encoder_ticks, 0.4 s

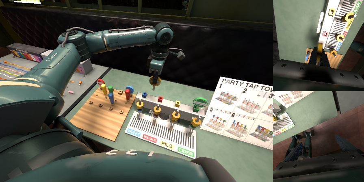R joints 9 112 12 121 -61 97 -147, 309 -368 384, 0 0 -100, 0 -100 0, 110. L joints 89 39 -85 92 89 -95 -26, 501 182 245, 0 1 -100, -98 -20 0, 11. Torso joints 434. Base. Head 32 45. Camera 99 43 584, 60 37 -71, 52 -85 0
2148,3317,2190,3422,1359,3146,378,110,3064,2488,1083,3090,3064,966,1756,11,434,0,0,2048,2407,2560

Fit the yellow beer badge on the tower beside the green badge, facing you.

2149,3316,2189,3423,1359,3146,378,110,3077,2313,1104,3005,3071,944,1840,0,434,0,0,2048,2407,2560
